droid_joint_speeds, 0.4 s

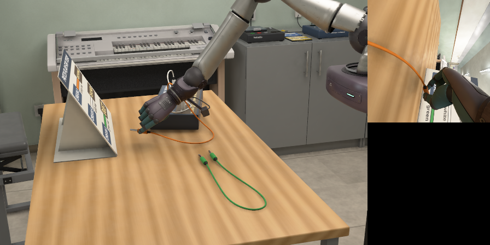R joints 41 68 19 80 -72 -24 -31, 695 -233 51, 59 -41 -69, 59 81 2, 0, tips 15 37 123, 16 60 124, 7 45 63, -10 41 56, -22 42 51. Torso joints 761. Base. Camera 872 1289 615, -19 -92 -34, -98 21 -3

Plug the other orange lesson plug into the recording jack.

[0.24, -0.45, 0.08, 0.21, 0.47, 0.22, 0.49, 1.00, -0.001, 0.006, -0.003, -0.001, -0.003, -0.002, 0.000, 0.000, 0.000, 0.001, 0.004, 0.001, 0.000, 0.000, 0.000, 0.000, 0.000, 0.000, 0.000]
